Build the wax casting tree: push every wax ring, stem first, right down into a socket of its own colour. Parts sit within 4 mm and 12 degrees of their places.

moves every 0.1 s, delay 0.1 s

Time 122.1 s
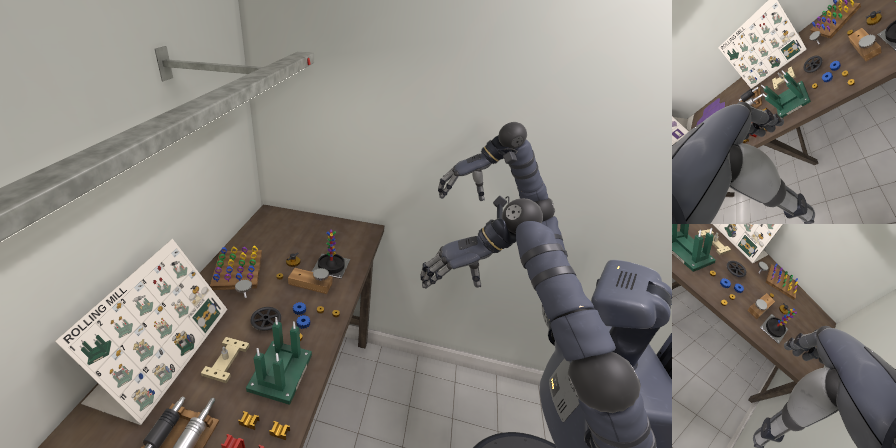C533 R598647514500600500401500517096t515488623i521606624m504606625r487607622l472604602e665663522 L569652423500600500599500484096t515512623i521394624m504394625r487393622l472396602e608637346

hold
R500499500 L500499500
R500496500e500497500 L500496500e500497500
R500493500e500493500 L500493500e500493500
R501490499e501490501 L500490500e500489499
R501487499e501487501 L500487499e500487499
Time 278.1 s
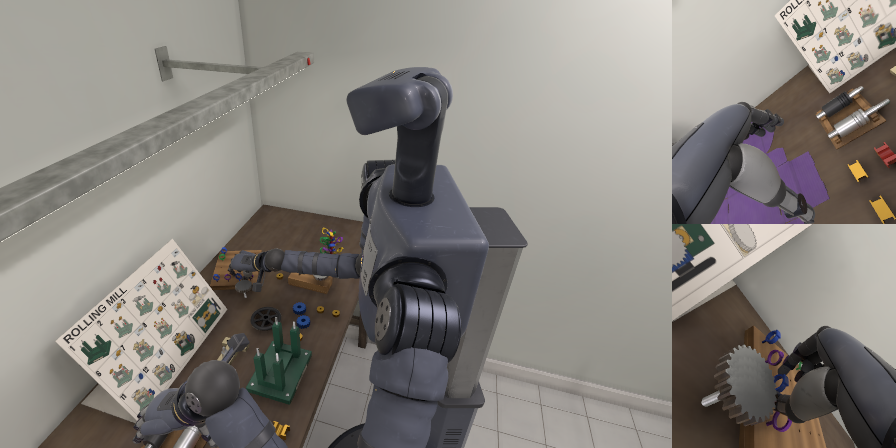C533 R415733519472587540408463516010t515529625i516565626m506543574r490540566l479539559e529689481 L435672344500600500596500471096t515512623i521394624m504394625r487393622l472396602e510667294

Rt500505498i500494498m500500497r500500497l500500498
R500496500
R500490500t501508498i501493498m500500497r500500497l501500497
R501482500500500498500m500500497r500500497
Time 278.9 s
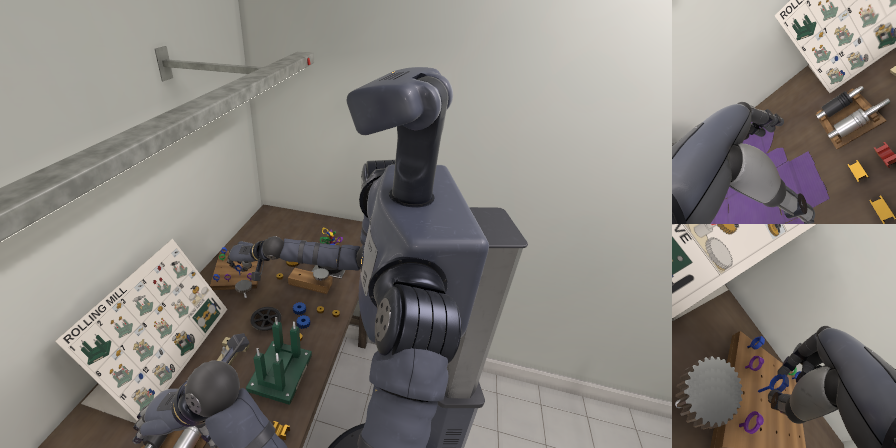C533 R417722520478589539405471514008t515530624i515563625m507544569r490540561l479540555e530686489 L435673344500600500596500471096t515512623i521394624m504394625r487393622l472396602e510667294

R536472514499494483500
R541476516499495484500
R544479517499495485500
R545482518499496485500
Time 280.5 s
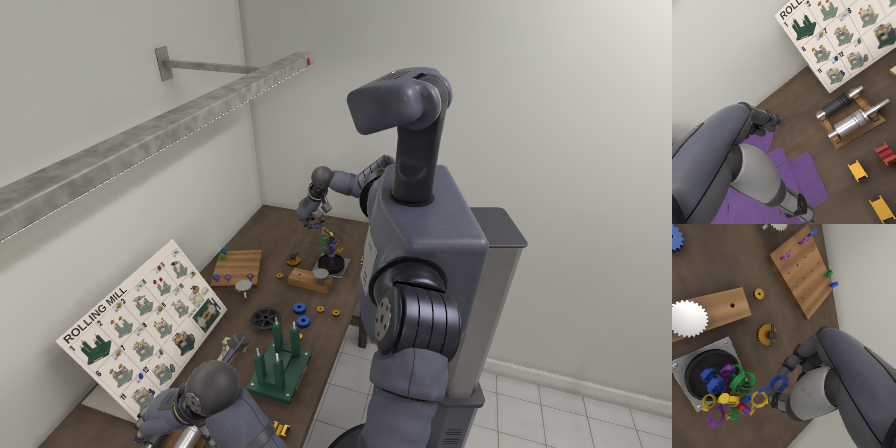C533 R485695545534586537409540492008t515530625i515563626m507544566r491541559l479540554e567655519 L435672344500600500596500471096t515512623i521394624m504394625r487393622l472396602e510667294

hold
hold
R502502499
R504504499
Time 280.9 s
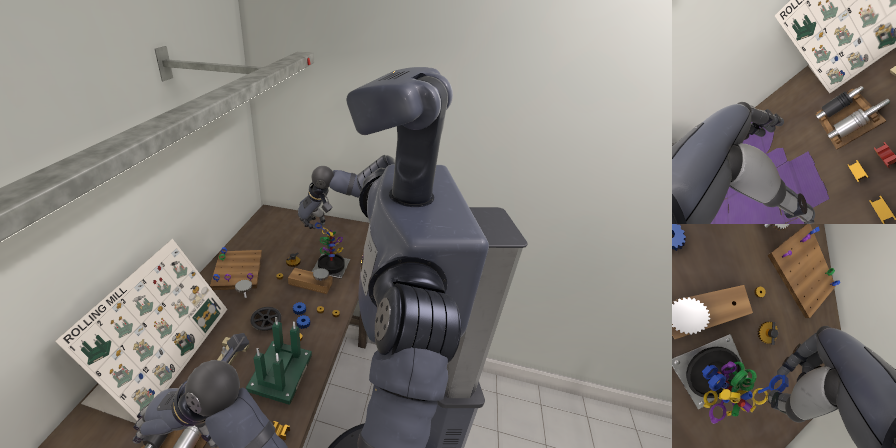C533 R485695545535586537409540492008t515530625i515563626m507544566r491541559l479540554e567655519 L435672344500600500596500471096t515512623i521394624m504394625r487393622l472396602e510667294

R505505499
R505505500
R505505500
R505504501
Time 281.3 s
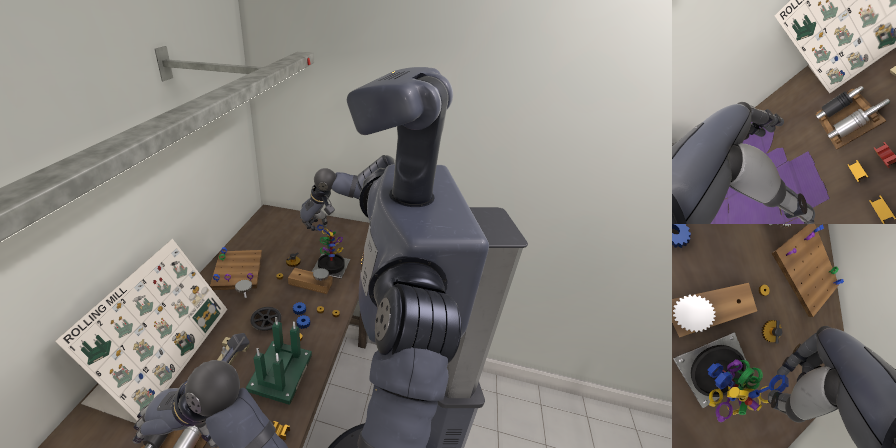C533 R487697545535586537409540492008t515530625i515563626m507544566r491541559l479540554e568655518 L435672344500600500596500471096t515512623i521394624m504394625r487393622l472396602e510667294

R505504501
R505504500
R503503500
hold
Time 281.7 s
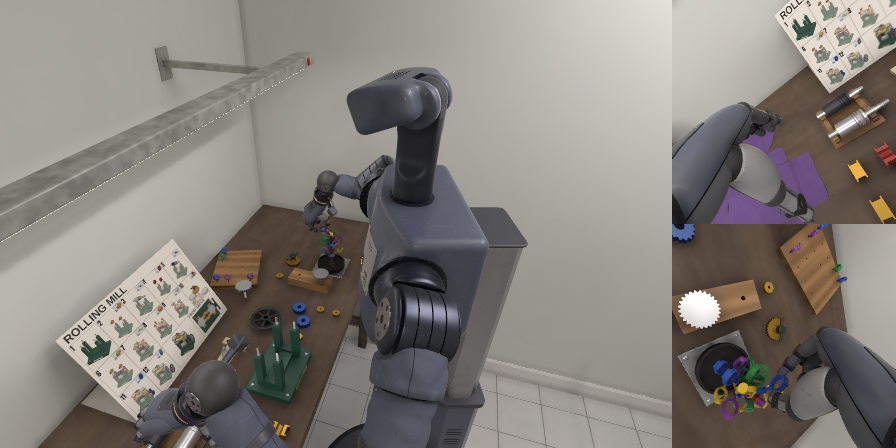C533 R489699545535586537409540492008t515530625i515563626m507544566r491541559l479540554e570655516 L435672344500600500596500471096t515512623i521394624m504394625r487393622l472396602e510667294

hold
Rt501506499i501495499
Rt500502500i500498500
Rt500499500i500501500
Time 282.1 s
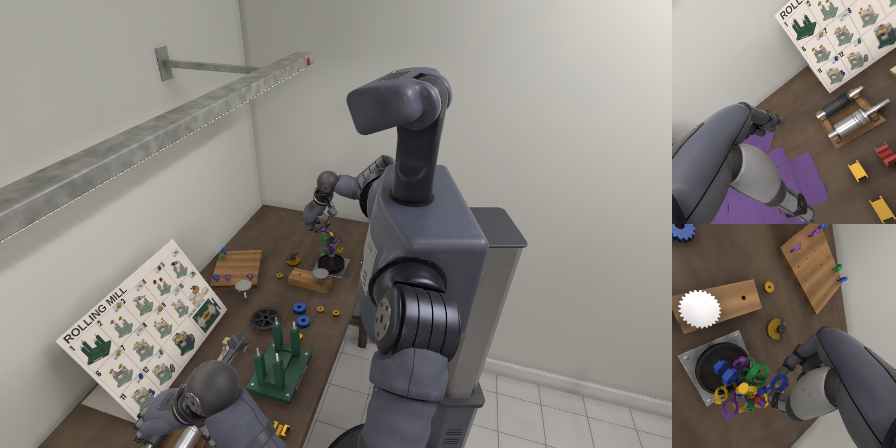C533 R489699545535586537409540492009t515530625i516563626m507544566r491541559l479540554e571656516 L435673344500600500596500471096t515512623i521394624m504394625r487393622l472396602e510667294

Rt500498500i500502500
Rt500496500i500503500
Rt500496500i500504500
Rm500500502r500500502l500500502
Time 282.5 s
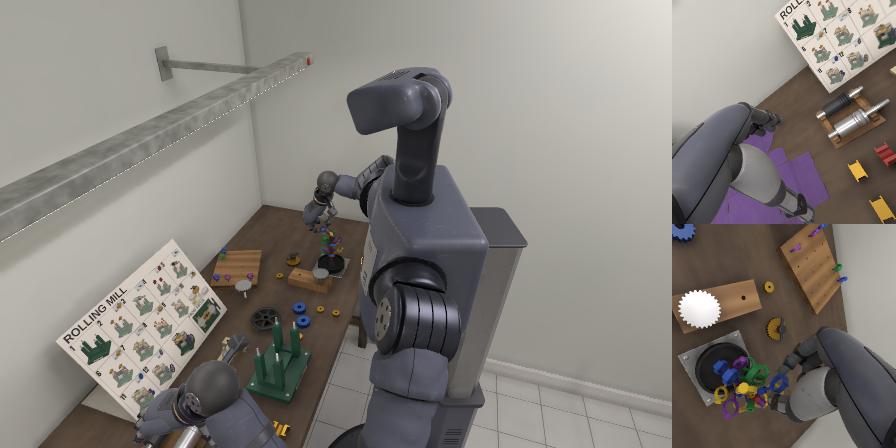C533 R489699545535586537409540492013t515527625i516566626m507544566r491541559l479540554e571656516 L435672344500600500596500471096t515512623i521394624m504394625r487393622l472396602e510667294

Rm500501504r499500503
Ri500501499r499500504
Rm500501504l500500502
Rr500500502
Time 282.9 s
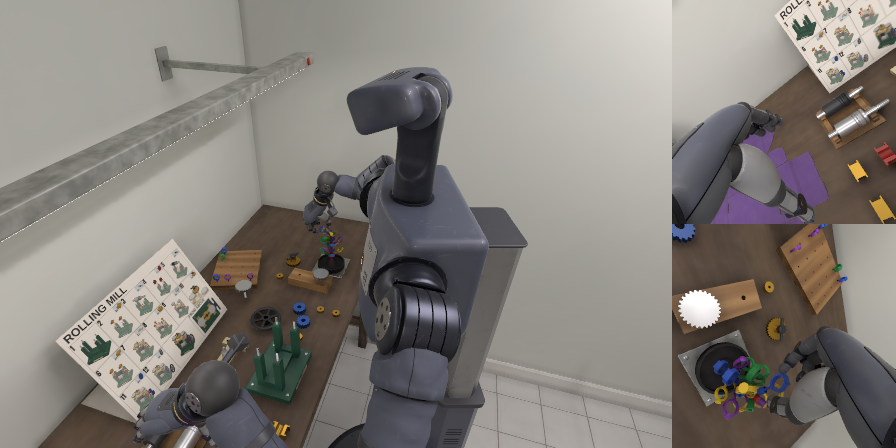C533 R489699545535586537409540492017t514525625i516569626m507544570r490541563l479540556e571656516 L435672344500600500596500471096t515512623i521394624m504394625r487393622l472396602e510667294

Ri499500500r500500502l500500502
R500499499m500500502r500500502
R498494497
R495489495t501500499i500499500r500499501l500499501
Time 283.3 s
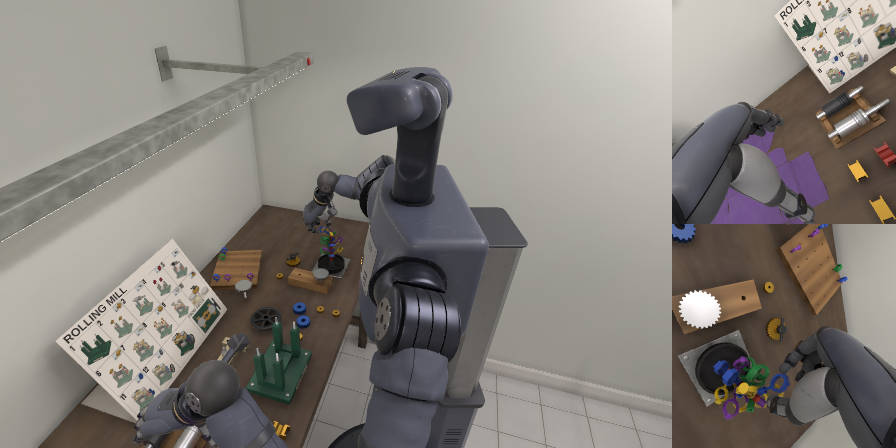C533 R489699545535586537409540492017t514525625i515569625m507545573r490541565l478540558e571656516 L435672344500600500596500471096t515512623i521394624m504394625r487393622l472396602e510667294

R490489491499502501500m500499501
R485494488497505502500
R480504485497506503500l501500501
R476514484497505503500
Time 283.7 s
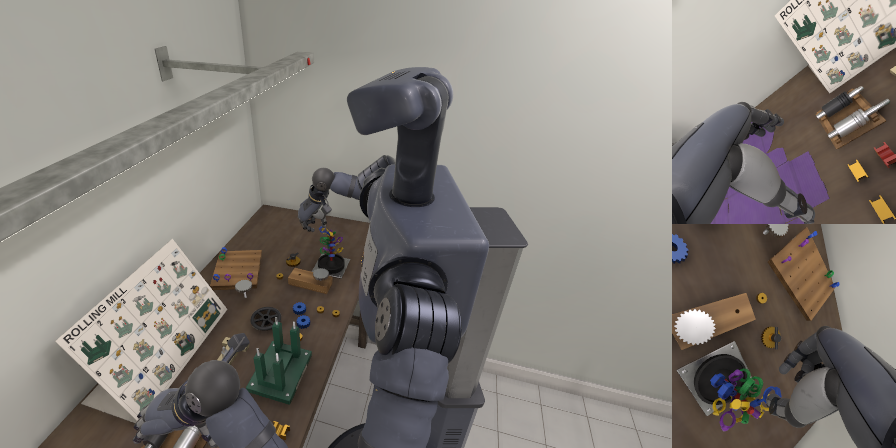C533 R484695541534588534408538495016t515525624i515568625m507544574r490540566l478539559e567656518 L435672344500600500596500471096t515512623i521394624m504394625r487393622l472396602e510667294

R474519483497505503500
R473521483497505503500
R470522482497505503500
R466523481497504503500
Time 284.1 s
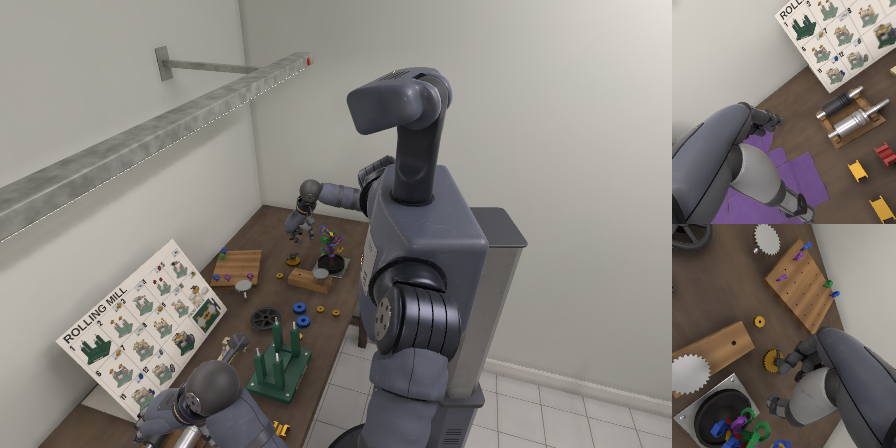C533 R472704533533590527406534500016t515525624i515568625m507544574r490540566l479539560e558661518 L435672344500600500596500471096t515512623i521394624m504394625r487393622l472396602e510667294

R460522481497504503500
R456521481497505503500e460520491
R453518484497505503500e457519488
R451516486497504503500
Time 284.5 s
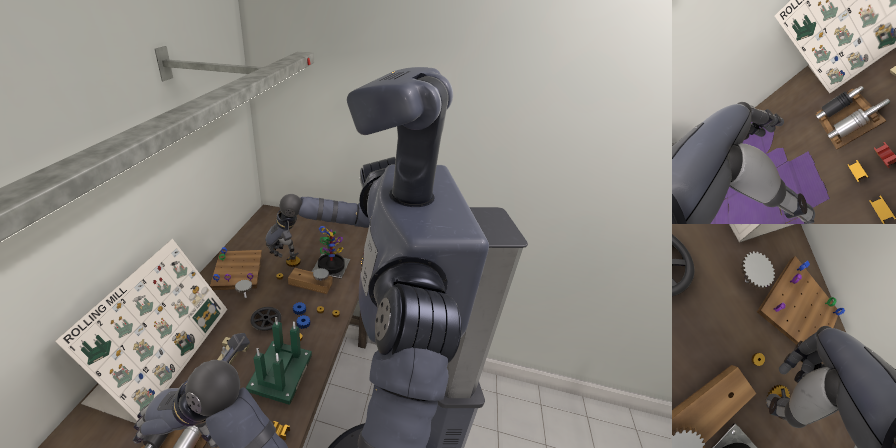C533 R454714525532593521405531506016t515525624i515568625m507544574r490540566l479539560e543669517 L435672344500600500596500471096t515512623i521394624m504394625r487393622l472396602e510667294

R450514488497504503500
R451513490498504503500
R455511493498504503500
R461510495498503503500
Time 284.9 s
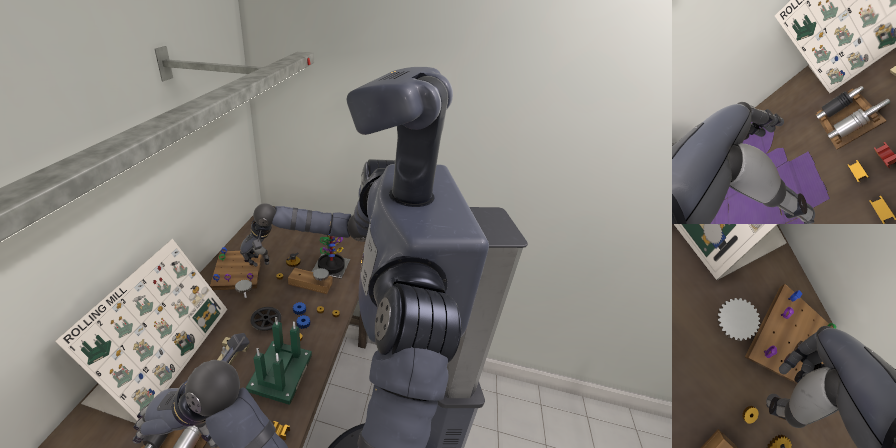C533 R433720520530594515405528511016t515525624i515568625m507544574r490540566l479539560e523674511 L435672344500600500596500471096t515512623i521394624m504394625r487393622l472396602e510667294

R471509497498503503500
R481508499
R491504500499501501500
R498501500
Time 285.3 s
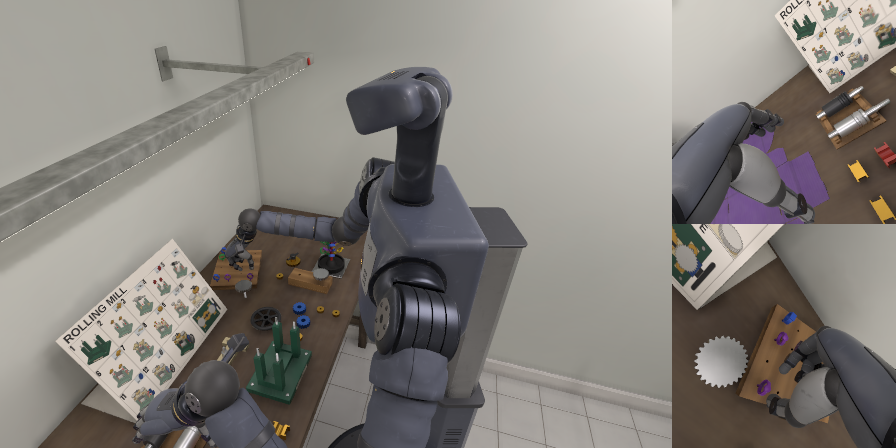C533 R421723519528595512404526513016t515525624i515568625m507544574r490540566l479539560e511675506 L435673344500600500596500471096t515512623i521394624m504394625r487393622l472396602e510667294

hold
hold
R503508501
R505516502
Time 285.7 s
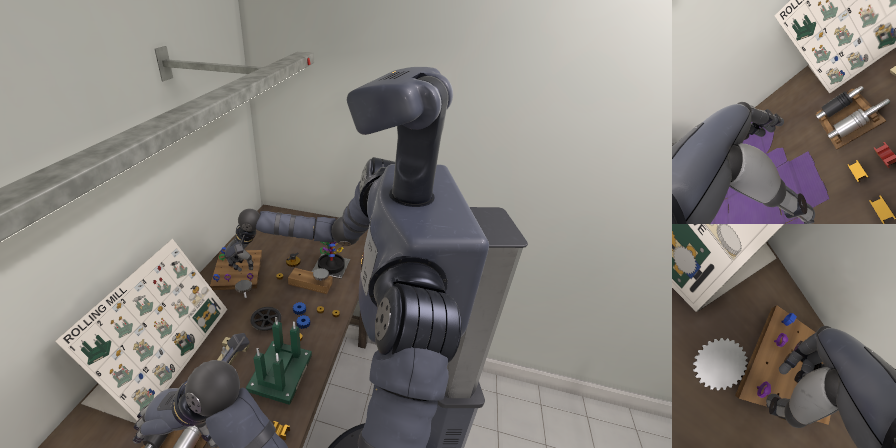C533 R421724519527595511404526514016t515525624i515568625m507544574r490540566l479539560e510675506 L435672344500600500596500471096t515512623i521394624m504394625r487393622l472396602e510667294

R506519502
R505516502
R504512501
R503508501
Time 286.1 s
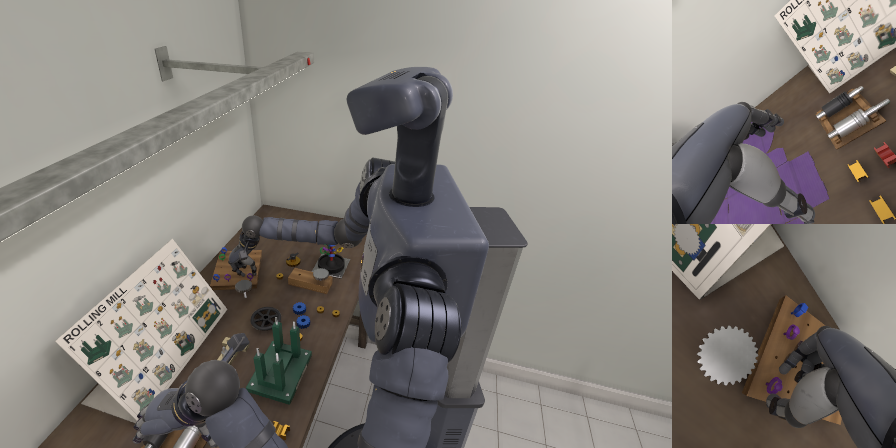C533 R423731520528595511404526514016t515525624i515568625m507544574r490540566l479539560e512676505 L435672344500600500596500471096t515512623i521394624m504394625r487393622l472396602e510667294

R501504500
hold
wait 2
Rt500504500i500495500
hold
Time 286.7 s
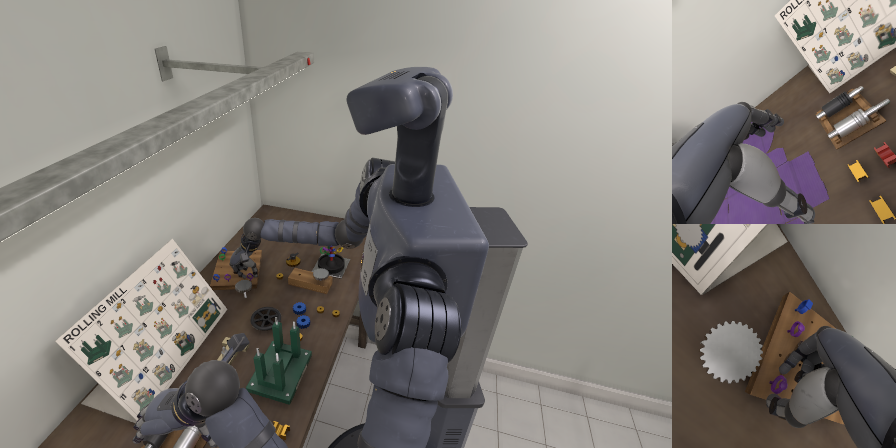C533 R424733520528595511404526514016t515525624i515568625m507544574r490540566l479539560e513676505 L435672344500600500596500471096t515512623i521394624m504394625r487393622l472396602e510667294

Ri500495500
Rt500503500i501495500
Rt500503500i501494500
Rt500502500i501497499l500500499
